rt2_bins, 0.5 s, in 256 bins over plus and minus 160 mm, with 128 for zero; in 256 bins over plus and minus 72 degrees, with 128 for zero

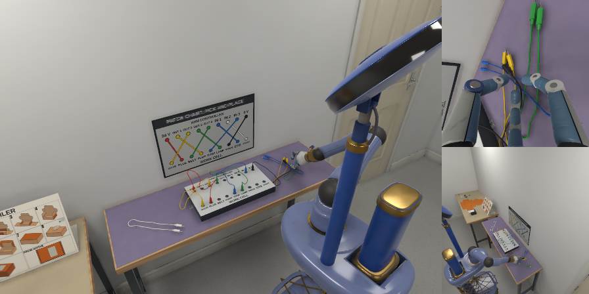R 527 -321 52, 72 -9 -69, -68 9 -73, 26, tips 0 -21 147, 18 11 146, -18 10 147. Base. Camera -387 811 1157, 69 -45 -57, -58 -81 -6

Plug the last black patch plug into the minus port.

0 163 133 107 127 127 120 208 128 128 128 128 128 128 128 128 128 128 128 128
